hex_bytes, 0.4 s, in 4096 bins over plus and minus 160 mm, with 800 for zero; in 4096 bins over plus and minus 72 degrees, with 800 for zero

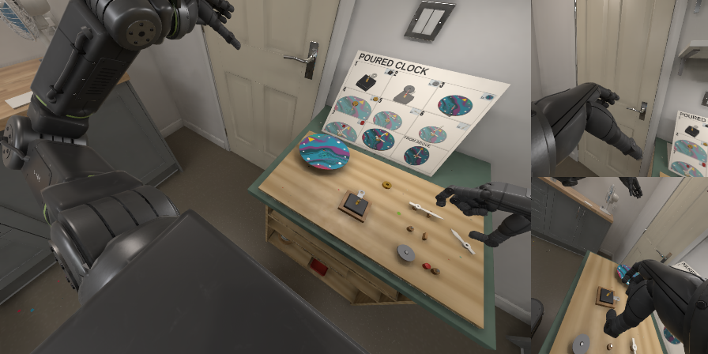R 334 299 126, -27 96 6, -55 -21 81, 34, tips 13 7 93, 13 72 94, 5 37 63, -8 34 56, -18 33 50. L -69 109 468, 74 55 38, 21 35 -92, 81, tips 13 10 103, 18 -89 104, 3 -89 105, -11 -90 102, -24 -88 86. Base. Camera 503, 0 80 60, 100 0 0

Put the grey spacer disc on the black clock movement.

7C271E97890A6E2529927800800800800800800800800800800800800800800800800800800800800800000800800800800800800800800800800800800800800800800800800
